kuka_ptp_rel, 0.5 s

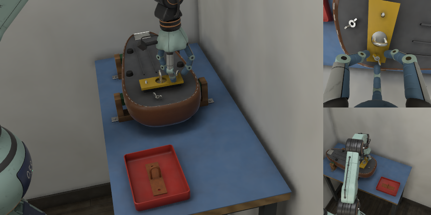R joints -17 35 87 -3 50 -48, 522 168 150, 1 0 -100, 39 92 0, 39, tips 0 -28 146, 23 13 146, -24 14 146. Torso joints 276. Base. Camera 342 -883 767, 10 82 -57, 98 -19 -10

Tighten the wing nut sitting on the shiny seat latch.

PTP_REL {A1 0.07, A2 0.02, A3 -0.05, A4 0.17, A5 0.03, A6 -15.55}
GRIP(36.8)
SET_thumb({thumb_x 0.0, thumb_y 0.9, thumb_z 0.1})
SET_index({index_x 0.1, index_y -0.5, index_z 0.3})
SET_middle({middle_x 0.0, middle_y -0.4, middle_z 0.0})
